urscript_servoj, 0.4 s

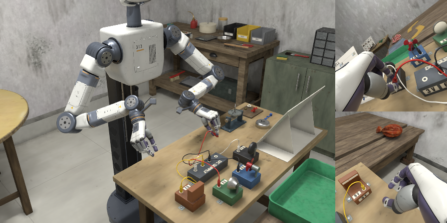R joints -5 36 -21 135 -12 -89 110, 457 -263 187, 53 25 -81, 43 -90 0, 11, tips 15 28 124, 15 66 125, 6 44 74, -10 40 66, -22 39 60. L joints 35 35 -80 118 -25 -86 90, 496 104 133, 46 6 -89, -88 -12 -47, 1, tips 15 -35 124, 16 -57 126, 6 -45 64, -10 -43 56, -22 -41 52. Torso joints 833. Base. Camera 1298 -981 937, -64 62 -46, 70 72 -2
servoj([-0.0791, 0.6251, -0.3718, 2.3595, -0.2020, -1.5557, 1.9177]) # right
rq_move(225) # right
set_thumb([0.015, 0.028, 0.124]) # right
set_index([0.015, 0.066, 0.125]) # right
set_middle([0.006, 0.044, 0.074]) # right
set_ring([-0.010, 0.040, 0.066]) # right
set_little([-0.022, 0.039, 0.060]) # right
servoj([0.6043, 0.6182, -1.3972, 2.0558, -0.4323, -1.5035, 1.5633]) # left
rq_move(252) # left
set_thumb([0.015, -0.035, 0.124]) # left
set_index([0.016, -0.057, 0.126]) # left
set_middle([0.006, -0.045, 0.064]) # left
set_ring([-0.010, -0.043, 0.056]) # left
set_little([-0.022, -0.041, 0.052]) # left
set_torso([0.833])
set_base([0.000, 0.000, 0.0000])

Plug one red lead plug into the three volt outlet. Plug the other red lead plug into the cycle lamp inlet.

servoj([-0.0785, 0.6249, -0.3713, 2.3605, -0.2012, -1.5571, 1.9169]) # right
set_thumb([0.015, 0.028, 0.125]) # right
set_index([0.014, 0.066, 0.125]) # right
set_ring([-0.010, 0.040, 0.065]) # right
set_little([-0.021, 0.039, 0.060]) # right
servoj([0.5231, 0.4923, -1.2429, 1.9946, -0.3979, -1.6036, 1.8438]) # left
rq_move(255) # left
set_thumb([0.016, -0.045, 0.121]) # left
set_index([0.018, -0.048, 0.123]) # left
set_little([-0.021, -0.040, 0.052]) # left
set_base([0.000, 0.000, -0.0001])
